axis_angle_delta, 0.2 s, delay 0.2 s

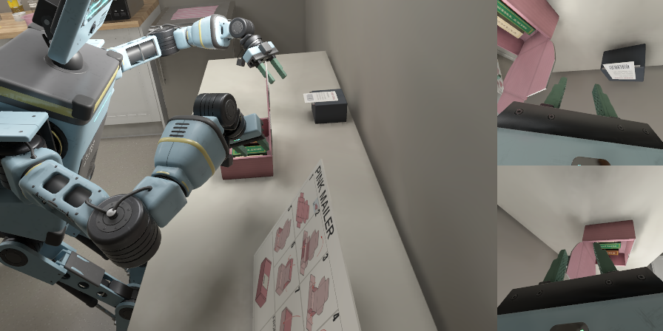R 552 -116 1002, 36 48 -80, -93 19 -30, 49. L 655 293 1014, 48 -59 -65, 74 67 -6, 49. Base. Camera 542 -958 1537, -1 82 -57, 99 -5 -9

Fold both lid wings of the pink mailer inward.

right position: 6.9 -0.1 1.1; rotation: 0.58 0.22 -0.78 37.7
left position: 0.0 0.0 0.0; rotation: 0.63 0.75 -0.21 0.1
base: 0.0 0.0 0.0
